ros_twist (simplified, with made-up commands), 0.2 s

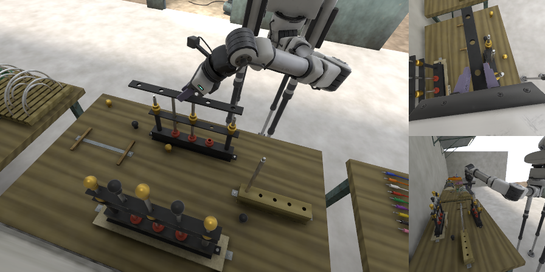R 768 -261 1158, 1 -64 -77, -100 -2 0, 31. Base. Camera 1213 -74 1556, -61 -15 -78, -31 95 5

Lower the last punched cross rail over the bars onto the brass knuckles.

twist: {linear: {x: -0.109, y: 0.019, z: -0.012}, angular: {x: 0.00, y: 0.00, z: 0.00}}
gripper: {position: 0.000}
cmd_vel: {linear: {x: 0.000, y: 0.000}, angular: {z: 0.00}}
